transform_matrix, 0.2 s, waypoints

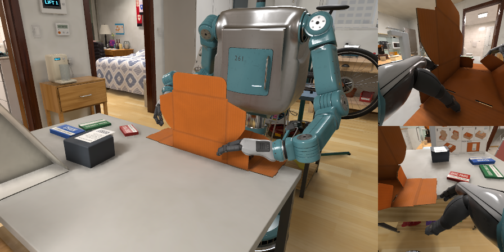R 316 -279 33, 10 64 -77, 93 -34 -16, 88, tips 15 -5 124, 21 99 126, 4 98 125. L 472 131 34, -25 -73 -63, -74 57 -37, 96, tips 20 12 123, 21 -99 126, 4 -106 126. Base. Camera 1199 476 415, -76 -56 -34, -60 80 1
right matrix: 0.360 0.928 0.097 0.316 0.695 -0.336 0.636 -0.279 0.623 -0.162 -0.765 0.033; gripper: 0.088; thumb: 0.015 -0.005 0.124; index: 0.021 0.099 0.126; middle: 0.004 0.098 0.125
left matrix: -0.629 -0.736 -0.250 0.472 -0.372 0.567 -0.735 0.131 0.683 -0.369 -0.630 0.034; gripper: 0.096; thumb: 0.020 0.012 0.123; index: 0.021 -0.099 0.126; middle: 0.004 -0.106 0.126
base: 0.000 0.000 0.000

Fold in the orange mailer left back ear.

right matrix: 0.360 0.928 0.093 0.317 0.698 -0.334 0.633 -0.278 0.619 -0.163 -0.769 0.033; gripper: 0.087; middle: 0.004 0.099 0.125
left matrix: -0.642 -0.726 -0.247 0.469 -0.367 0.573 -0.733 0.132 0.674 -0.380 -0.634 0.026; thumb: 0.010 0.019 0.119; index: 0.021 -0.095 0.126
